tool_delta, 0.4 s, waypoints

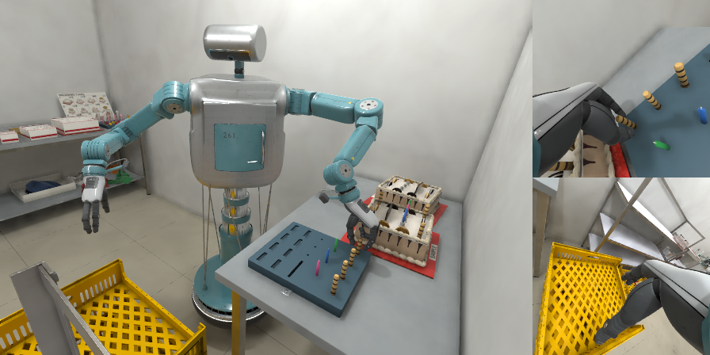R -508 471 726, 0 100 0, 19 0 -98, 96, tips 15 -12 123, 21 106 124, 4 106 125. L 305 467 649, 0 100 0, -81 0 58, 12, tips 15 -28 124, 15 -66 126, 7 -43 74. Base. Camera 506, 2 38 92, 100 -5 0

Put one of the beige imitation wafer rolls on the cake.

L500499500500500500492t500494500i501508500m500500500 B500500500
